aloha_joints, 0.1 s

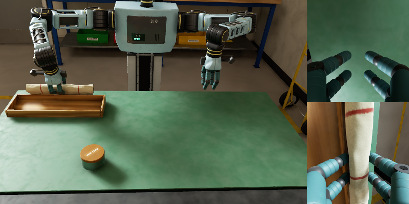R joints 112 69 -120 94 106 -103 -158, 386 -397 64, -42 0 -91, -91 -1 42, 24, tips 19 -18 131, 19 22 132, -19 21 132, -19 -19 132. L joints 110 59 -101 105 -78 94 45, 463 260 141, 0 0 -100, 100 0 0, 21, tips 19 19 131, 19 -18 131, -19 -19 131, -19 19 131. Torso joints 656. Base. Camera 1448 -41 706, -83 6 -56, 4 100 4
[1.925, 1.033, -1.756, 1.833, -1.369, 1.636, 0.786, 0.19, 0.019, 0.019, 0.131, 0.019, -0.018, 0.131, -0.019, -0.019, 0.131, -0.019, 0.019, 0.131, 1.956, 1.203, -2.102, 1.642, 1.856, -1.798, -2.758, 0.22, 0.019, -0.018, 0.131, 0.019, 0.022, 0.132, -0.019, 0.021, 0.132, -0.019, -0.019, 0.132, 0.656, 0.000, 0.000, 0.000]

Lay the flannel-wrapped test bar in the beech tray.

[1.925, 1.036, -1.756, 1.834, -1.369, 1.636, 0.785, 0.18, 0.019, 0.018, 0.131, 0.019, -0.018, 0.131, -0.019, -0.019, 0.131, -0.019, 0.019, 0.132, 1.908, 1.106, -2.087, 1.509, 1.878, -1.783, -2.805, 0.08, 0.019, 0.000, 0.124, 0.019, -0.008, 0.119, -0.019, -0.008, 0.119, -0.019, 0.010, 0.118, 0.656, 0.000, 0.000, 0.000]
